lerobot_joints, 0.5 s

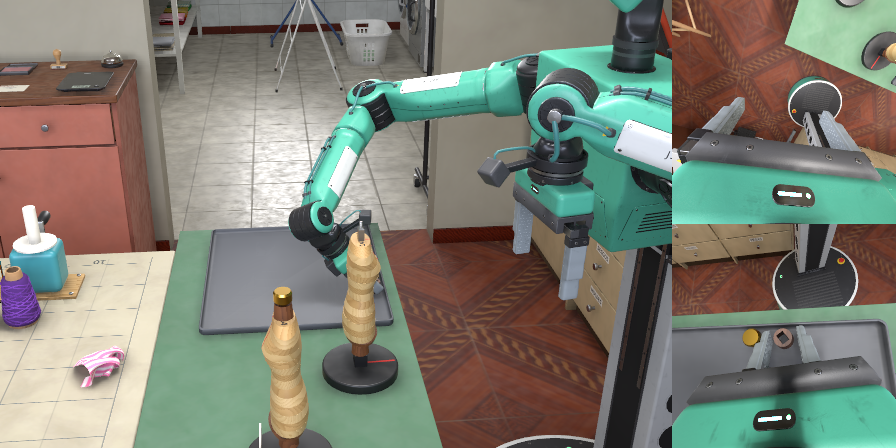R joints 73 42 -101 93 108 -92 -128, 446 -228 846, -64 4 -77, 6 100 0, 36. L joints 151 75 -127 117 113 -103 40, 431 416 1227, 0 0 -100, 0 -100 0, 110. Torso joints 684. Base. Camera 906 1199 1714, -23 -87 -44, -97 26 -1
{"right_j1.pos": 73.0, "right_j2.pos": 42.3, "right_j3.pos": -101.5, "right_j4.pos": 93.2, "right_j5.pos": 108.2, "right_j6.pos": -91.6, "right_j7.pos": -127.7, "right_grip.pos": 33, "left_j1.pos": 150.7, "left_j2.pos": 74.6, "left_j3.pos": -127.0, "left_j4.pos": 116.7, "left_j5.pos": 112.8, "left_j6.pos": -103.3, "left_j7.pos": 39.9, "left_grip.pos": 100, "t1.pos": 683.6, "forward.pos": 0.0, "left.pos": 0.0, "turn_left.pos": 0.0}

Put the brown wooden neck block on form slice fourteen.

{"right_j1.pos": 72.9, "right_j2.pos": 42.3, "right_j3.pos": -101.5, "right_j4.pos": 93.0, "right_j5.pos": 108.1, "right_j6.pos": -91.5, "right_j7.pos": -127.8, "right_grip.pos": 8, "left_j1.pos": 150.7, "left_j2.pos": 74.6, "left_j3.pos": -127.0, "left_j4.pos": 116.7, "left_j5.pos": 112.8, "left_j6.pos": -103.3, "left_j7.pos": 39.9, "left_grip.pos": 100, "t1.pos": 683.6, "forward.pos": -0.1, "left.pos": 0.0, "turn_left.pos": 0.0}
